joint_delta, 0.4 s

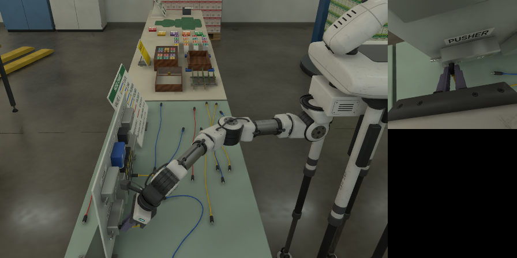R joints -8 96 -94 49 65 -73 62, 943 367 134, 59 -1 -81, 0 -100 2, 12. Torso joints 612. Base. Camera 763 1075 939, -4 -85 -53, -100 4 1

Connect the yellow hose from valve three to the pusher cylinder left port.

R512507490526509505514488 B501500500
